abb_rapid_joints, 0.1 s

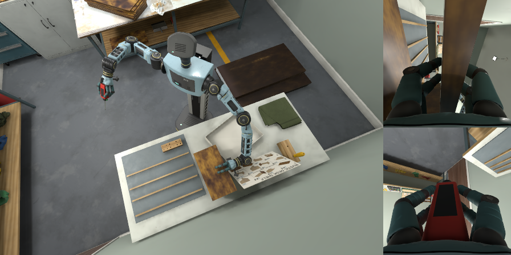R joints 103 106 -80 126 79 -67 -62, 463 -439 413, 74 -7 -67, 9 100 0, 35, tips 19 -27 129, 19 24 129, -19 25 130, -19 -24 130. L joints 38 72 -77 48 -151 -77 55, 514 500 207, 76 -64 5, 1 8 100, 9, tips 18 11 129, 19 -14 130, -19 -17 131, -19 8 130. Torso joints 771. Base. Camera 653 422 1335, -27 -20 -94, -49 87 -4
T_ROB_R: MoveAbsJ [102.8,106.2,-80.1,126.5,79.2,-66.6,-62.4], vmax, fine, tool0;
T_ROB_R: g_MoveTo 34.8;
T_ROB_R: Set_thumb [18.7,-26.8,128.8];
T_ROB_R: Set_index [18.6,24.2,129.4];
T_ROB_R: Set_middle [-18.6,24.8,130.0];
T_ROB_R: Set_ring [-18.6,-24.0,129.7];
T_ROB_L: MoveAbsJ [38.2,71.8,-77.0,47.5,-150.7,-77.2,54.8], vmax, fine, tool0;
T_ROB_L: g_MoveTo 8.6;
T_ROB_L: Set_thumb [18.1,10.6,129.5];
T_ROB_L: Set_index [18.6,-14.2,130.0];
T_ROB_L: Set_middle [-18.6,-16.8,130.9];
T_ROB_L: Set_ring [-18.6,8.1,130.3];
Set_torso [770.7];
Set_base [0.0,0.0,0.0];

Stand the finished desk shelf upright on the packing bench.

T_ROB_R: MoveAbsJ [102.9,106.7,-80.1,126.6,79.5,-66.5,-62.7], vmax, fine, tool0;
T_ROB_R: g_MoveTo 19.9;
T_ROB_R: Set_thumb [18.5,4.2,114.9];
T_ROB_R: Set_index [19.6,-20.8,99.4];
T_ROB_R: Set_middle [-16.6,-19.2,104.0];
T_ROB_R: Set_ring [-16.6,20.0,102.7];
T_ROB_L: MoveAbsJ [37.5,70.1,-76.9,45.5,-149.9,-78.5,54.2], vmax, fine, tool0;
T_ROB_L: g_MoveTo 0.0;
T_ROB_L: Set_thumb [18.2,-20.2,107.7];
T_ROB_L: Set_index [18.6,32.0,91.9];
T_ROB_L: Set_middle [-18.6,32.2,89.9];
T_ROB_L: Set_ring [-18.6,-34.6,89.4];
Set_base [0.1,-0.1,0.0];
